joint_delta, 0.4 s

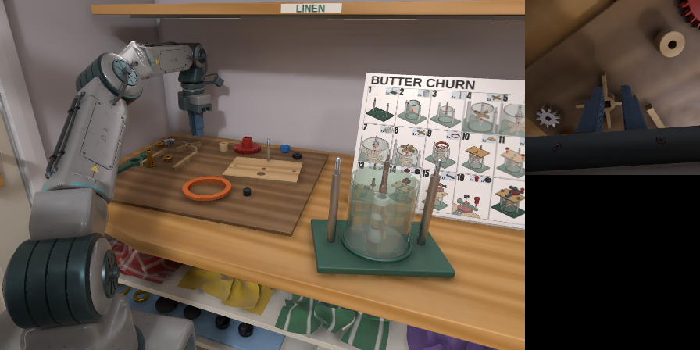R joints -21 54 -42 47 32 88 28, 721 58 59, -1 -1 -100, -59 -81 2, 19. Torso joints 394. Base. Camera -259 -333 390, 89 17 -42, 19 -98 0

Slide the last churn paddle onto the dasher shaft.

R517528506437509521531500 B500500500
